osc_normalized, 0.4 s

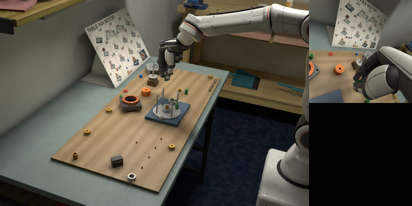R 653 -160 132, 4 -5 -100, 71 -70 6, 1, tips 21 55 177, 34 79 178, 8 78 178, -14 61 79, -32 60 72. Base. Camera 213 1103 766, 31 -81 -50, -92 -38 4

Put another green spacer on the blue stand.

[-0.122, 0.437, 0.115, -0.005, 0.000, 0.212, 1.00, 0.000, 0.000, 0.000, 0.000, 0.000, 0.000, 0.000, 0.000, 0.000, 0.000, 0.000, 0.000, 0.000, 0.000, 0.000, 0.000, 0.000, 0.000]
